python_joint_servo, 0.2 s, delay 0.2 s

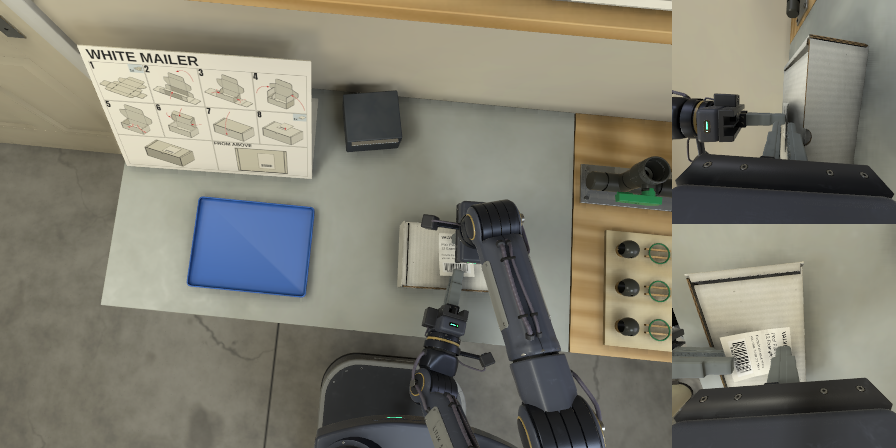R joints -39 55 -33 60 8 76 -77, 570 -23 87, 1 0 -100, 100 3 1, 0. L joints -84 66 -54 129 26 -48 -67, 492 -23 92, 97 -18 -18, -17 3 -98, 9. Torso joints 413. Base. Camera 427 214 1078, 15 1 -99, 9 -100 0
right.servo_j([-0.689, 0.964, -0.584, 1.049, 0.140, 1.319, -1.336])
right.gripper.move(0.000)
left.servo_j([-1.462, 1.154, -0.934, 2.243, 0.454, -0.837, -1.165])
left.gripper.move(0.009)
torso.move(0.413)
base.move(0.000, 0.000, 0.000)

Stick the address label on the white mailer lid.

right.servo_j([-0.684, 0.971, -0.582, 1.051, 0.143, 1.313, -1.338])
left.servo_j([-1.508, 1.098, -0.954, 2.346, 0.435, -0.875, -1.160])
